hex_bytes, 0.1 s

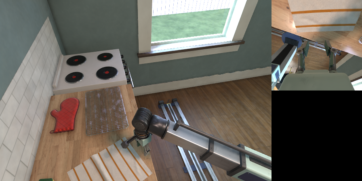R 8 777 433, 0 100 -1, -58 1 82, 50. Base. Camera 1788, -2 67 74, 100 3 0

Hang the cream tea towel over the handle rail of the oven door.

86A7BA8AE8008008007A1800800800
